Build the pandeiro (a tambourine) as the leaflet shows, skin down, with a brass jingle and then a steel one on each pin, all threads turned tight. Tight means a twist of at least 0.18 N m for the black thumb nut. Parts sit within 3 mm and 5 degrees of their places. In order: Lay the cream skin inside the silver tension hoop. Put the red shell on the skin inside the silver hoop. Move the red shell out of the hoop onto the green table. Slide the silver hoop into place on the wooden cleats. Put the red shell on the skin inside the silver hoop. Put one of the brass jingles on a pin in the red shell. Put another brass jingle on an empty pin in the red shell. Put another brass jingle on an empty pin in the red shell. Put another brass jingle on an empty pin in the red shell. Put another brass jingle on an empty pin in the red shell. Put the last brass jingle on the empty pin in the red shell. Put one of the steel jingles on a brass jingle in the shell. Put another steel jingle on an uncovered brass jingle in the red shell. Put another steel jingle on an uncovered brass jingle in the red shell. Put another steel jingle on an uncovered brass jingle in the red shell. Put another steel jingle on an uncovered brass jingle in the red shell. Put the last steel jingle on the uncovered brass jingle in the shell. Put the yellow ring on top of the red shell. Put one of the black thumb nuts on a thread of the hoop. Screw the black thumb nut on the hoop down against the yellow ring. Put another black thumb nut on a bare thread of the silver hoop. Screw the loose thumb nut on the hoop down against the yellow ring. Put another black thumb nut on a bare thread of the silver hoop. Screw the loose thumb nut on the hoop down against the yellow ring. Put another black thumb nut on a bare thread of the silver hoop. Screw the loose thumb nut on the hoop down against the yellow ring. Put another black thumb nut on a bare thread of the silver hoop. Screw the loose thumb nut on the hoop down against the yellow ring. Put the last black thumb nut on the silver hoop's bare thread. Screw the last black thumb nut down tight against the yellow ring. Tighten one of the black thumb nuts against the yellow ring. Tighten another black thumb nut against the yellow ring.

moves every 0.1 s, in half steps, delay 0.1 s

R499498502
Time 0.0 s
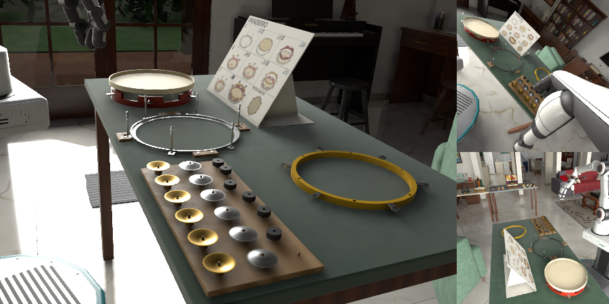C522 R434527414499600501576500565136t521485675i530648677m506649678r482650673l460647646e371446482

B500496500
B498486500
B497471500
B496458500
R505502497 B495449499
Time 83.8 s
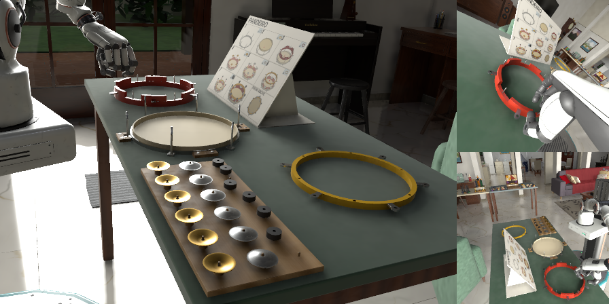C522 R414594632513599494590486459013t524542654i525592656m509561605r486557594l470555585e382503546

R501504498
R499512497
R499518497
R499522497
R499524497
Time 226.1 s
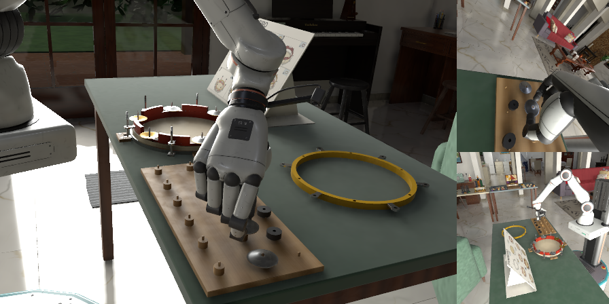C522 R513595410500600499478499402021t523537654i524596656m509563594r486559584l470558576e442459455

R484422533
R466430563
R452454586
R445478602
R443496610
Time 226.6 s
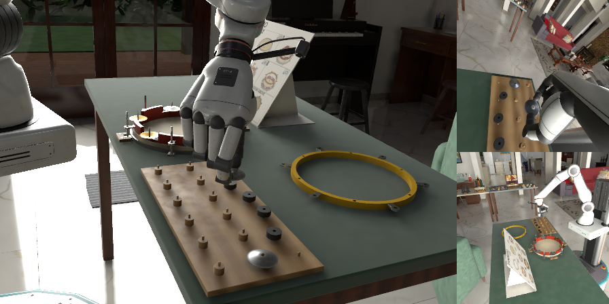C522 R504580428500600499478499402021t524537654i524596656m509563594r486559584l470558576e427450462

R443500610
R441500607
R441502609504496501500
R441502609504484501500
R441500609503470503500
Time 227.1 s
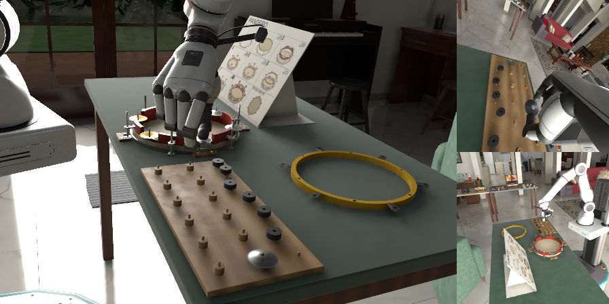C522 R489580458501600498483498401021t524537654i524596656m509563594r486559584l470558576e416446470

R441500607503460503500
R441502609503452503500
R442502606503448503500
R445500602503446503500
R445500602503444503500
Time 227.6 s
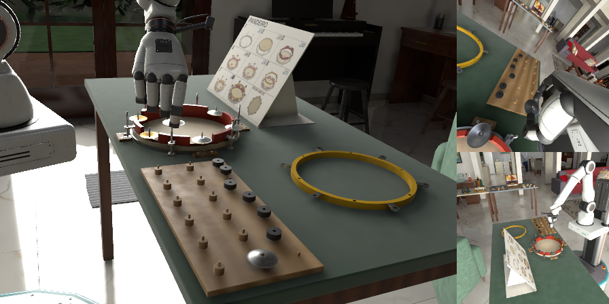C522 R474580487501600498528497404021t523537654i524596656m509563594r486559584l470558576e403444472

R446500599503442503500
R448500601505442504500t501502500i500497500
R447500603505444504500
R445500602504446501500
R445502604504448501500
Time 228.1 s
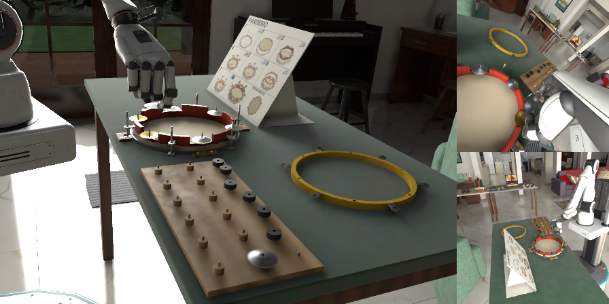C522 R459580516502600498573498431021t524537655i524595657m509563594r486559584l470558576e396443472

R448506601503454503500
R452514594503462503500
R460526574503474503500t500503499
R473540552503486503500
R484544531503494503500
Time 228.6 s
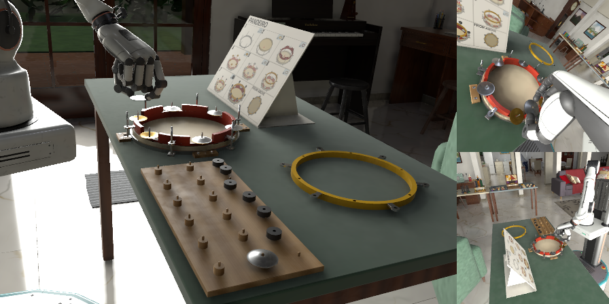C522 R448586538501600498590498456021t524537655i524595657m509563594r486559584l470558576e396445483

R493540515503496503500
R497526503
R499512497
hold
hold
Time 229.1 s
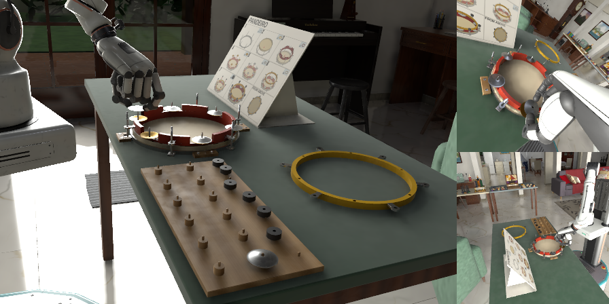C522 R446592540500600499590500457021t524537655i524596657m509563594r486559584l470558576e397446488

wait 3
R503498499
hold
R501500498
hold
hold
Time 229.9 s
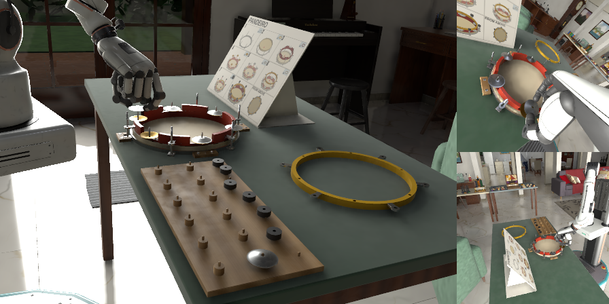C522 R446592540500600500590500457021t524537655i524596657m509563594r486559584l470558576e397446488

hold
R503504497
R503508497
R503510497
R503508499
R501508498
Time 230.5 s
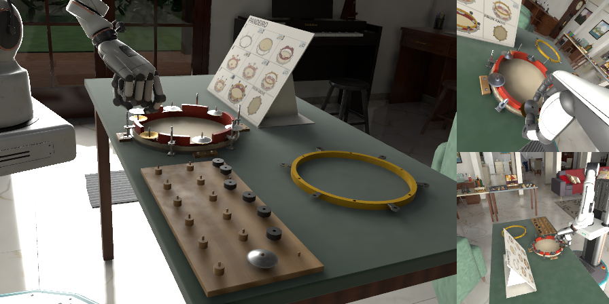C522 R447594540500600499590500457021t524537655i524596657m509563594r486559584l470558576e398447490

R501508498
R501508498
R501508498
R501508498
R501508498
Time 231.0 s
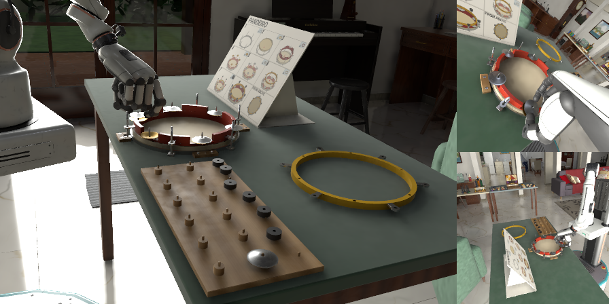C522 R447597540500600499590500457021t524537655i524595657m509563594r486559584l470558576e399448492

R501508498
R501506498
hold
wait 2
Rt500501500i500499500
Rt500499500i500501500
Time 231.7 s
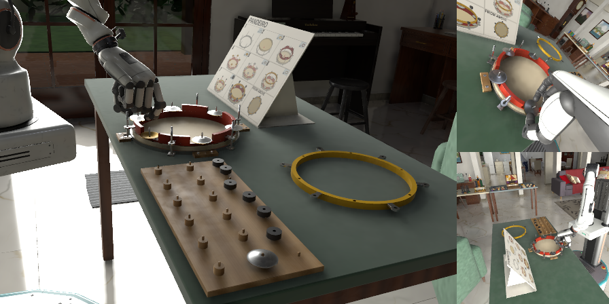C522 R447598540500600500590500457021t524537655i524595657m509563594r486559584l470558576e399448493

hold
Rt500498500i500502500
R500498500t500497500i500503500
Rt499496500i499504500
Ri499504500m500500501
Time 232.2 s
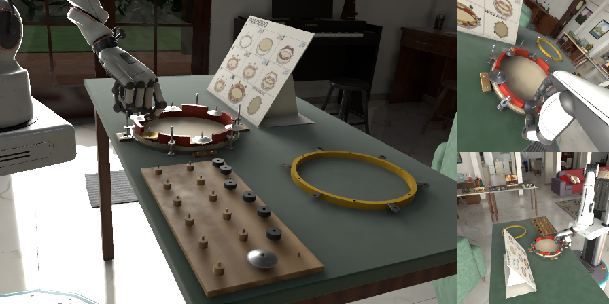C522 R447598540500600500590500457025t524535655i524598657m509563594r486559584l470558576e399448493

Rm500499506r500498504l500499502
Rt500499500m500499508r500497505l499500504
Rm500499508r500497505l499500504
Rm500500505r500500503l500500504
R501498498m500500503r500500503
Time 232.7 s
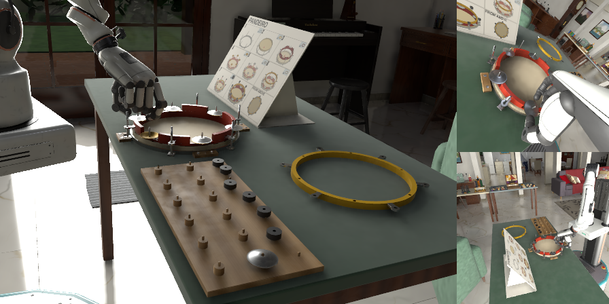C522 R447598540500600500590500457028t523532655i523601657m509562602r486556589l468558580e399448493

R501486498m500500502r500500503l501500502
R501468496r500500503l501499502
R504448489500502500500
R511432478500506500500
R525434453500512500500l500499501
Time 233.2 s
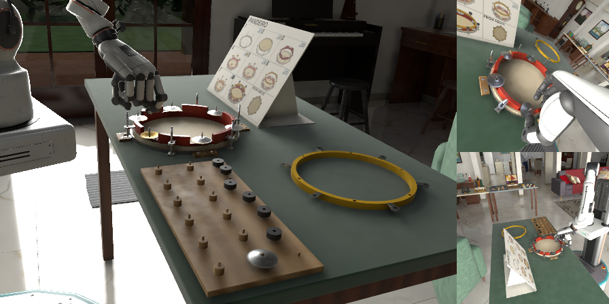C522 R448590538500600500590500456028t523532655i523601657m509562605r486556593l470556583e397445483

R539450420500520500500
R550472398500528500500
R555490391498534499500l501500501
R558498388498538499500
R555500389499540497500
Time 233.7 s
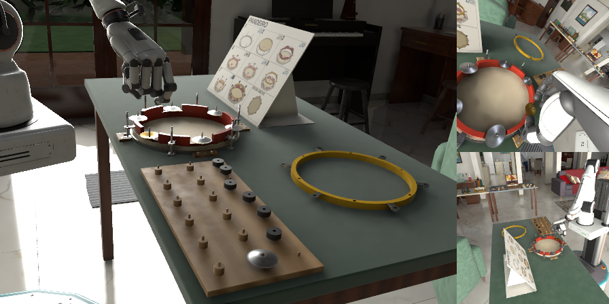C522 R460580515499600501577501436028t523532655i523601657m509562605r486557594l470556585e394443468

R556500388497542497500
R555500389494544498500
R558500388494548498500
R555500389497548497500
R556500388497550497500
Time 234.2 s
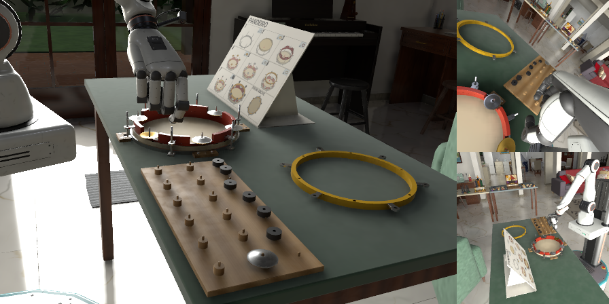C522 R475580484499600501544502410028t523532655i523601657m509562605r486557594l470556585e398443467

R556502388494550498500
R557502390494550498500
R555500389494550498500
R556500386494550498500
R556502388496548499500
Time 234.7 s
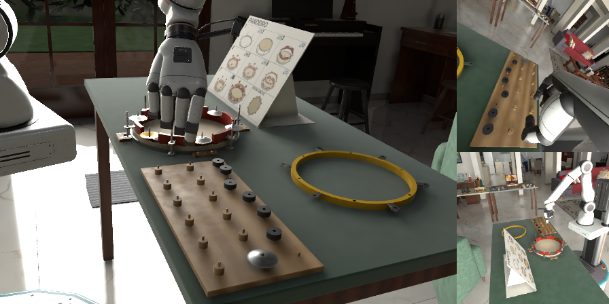C522 R490580454499600501499501400028t523532655i523601657m509562605r486557594l470556585e414446467

R556502388496548499500
R555500389496546499500
R557500390496542499500
R558502388496540499500
R556502388496538499500
